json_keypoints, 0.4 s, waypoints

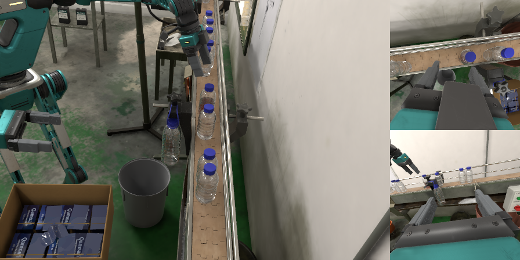R 471 -64 907, 63 77 -9, 77 -64 0, 94. L 492 452 935, 36 21 -91, 46 -89 -2, 74. Camera 1184 -328 1535, -51 57 -64, 69 72 10
{"right": {"points": [395.2, -156.2, 917.1, 427.2, -27.8, 906.8, 515.0, -100.0, 907.0]}, "left": {"points": [449.1, 427.5, 1044.0, 513.9, 410.7, 933.9, 470.7, 493.7, 935.6]}}

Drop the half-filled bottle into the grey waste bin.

{"right": {"points": [395.2, -156.2, 916.9, 427.2, -27.7, 906.5, 515.0, -99.9, 906.8]}, "left": {"points": [475.2, 385.4, 1037.8, 548.7, 378.6, 932.2, 495.5, 455.6, 931.8]}}
